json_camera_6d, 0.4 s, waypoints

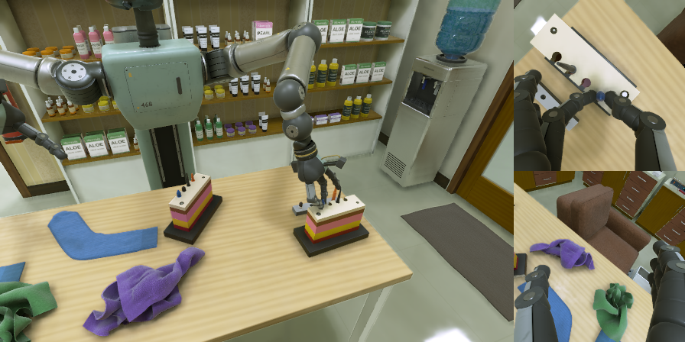R -481 -28 574, 60 77 -21, -50 16 -85, 126, tips 0 -75 145, 23 74 147, 0 74 147, -23 74 147. L 184 85 805, 35 85 38, -50 52 -69, 7, tips 0 15 145, 23 -78 145, 0 -10 147, -23 -87 141. Base. Camera 1481, 1 -81 -58
{"right": {"position": [-0.481, -0.028, 0.574], "rotation": [0.622, -0.616, -0.484, -0.501, 0.163, -0.850], "gripper": 0.126, "thumb": [0.000, -0.075, 0.145], "index": [0.023, 0.074, 0.147], "middle": [0.000, 0.074, 0.147], "ring": [-0.023, 0.074, 0.147]}, "left": {"position": [0.184, 0.085, 0.805], "rotation": [0.790, -0.048, -0.611, -0.503, 0.517, -0.692], "gripper": 0.007, "thumb": [0.000, 0.015, 0.145], "index": [0.023, -0.078, 0.145], "middle": [0.000, -0.010, 0.147], "ring": [-0.023, -0.087, 0.141]}, "base": [0.000, 0.000, 0.000]}

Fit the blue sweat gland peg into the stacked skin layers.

{"right": {"position": [-0.481, -0.028, 0.574], "rotation": [0.622, -0.616, -0.483, -0.501, 0.162, -0.850], "gripper": 0.126, "thumb": [0.000, -0.075, 0.145], "index": [0.023, 0.074, 0.147], "middle": [0.000, 0.074, 0.147], "ring": [-0.023, 0.074, 0.147]}, "left": {"position": [0.184, 0.085, 0.805], "rotation": [0.790, -0.048, -0.611, -0.503, 0.518, -0.692], "gripper": 0.010, "thumb": [0.000, 0.017, 0.145], "index": [0.023, -0.078, 0.145], "middle": [0.000, -0.011, 0.147], "ring": [-0.023, -0.085, 0.142]}, "base": [0.000, 0.000, 0.000]}
